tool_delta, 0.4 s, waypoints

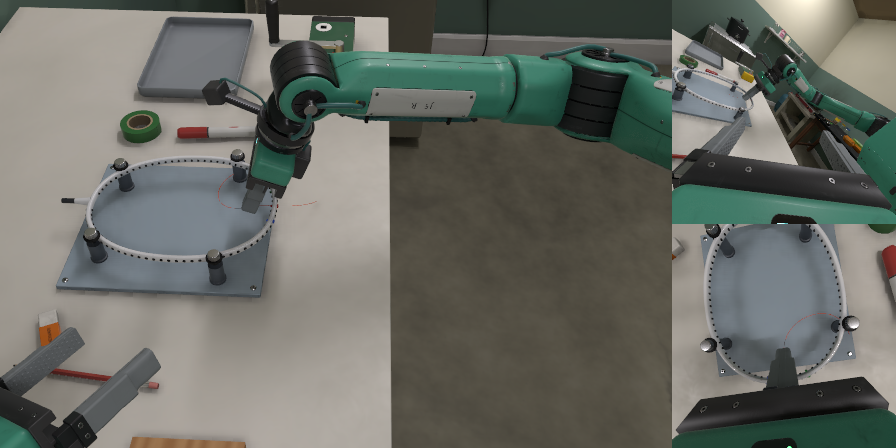R -111 637 663, -37 93 1, 3 0 100, 0. L -200 501 331, 56 7 82, 76 -44 -48, 110. Camera 1467, 0 72 70, 100 0 0

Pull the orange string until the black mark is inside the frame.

R506501501500504500501 L500500500500500500500
